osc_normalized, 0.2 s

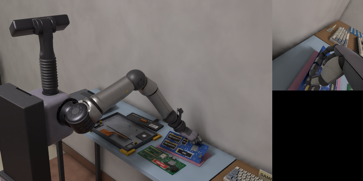R 587 -405 52, 45 1 -89, 3 -100 1, 21, tips 14 16 91, 14 62 91, 5 38 53, -9 35 47. Base. Camera -699 -1060 991, 70 57 -43, 64 -77 3

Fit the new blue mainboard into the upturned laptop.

[-0.040, -0.005, 0.061, -0.003, -0.146, -0.010, 0.86, 0.000, 0.000, 0.000, 0.000, 0.000, 0.000, 0.000, 0.000, 0.000, 0.000, 0.000, 0.000, 0.000, 0.000, 0.000]
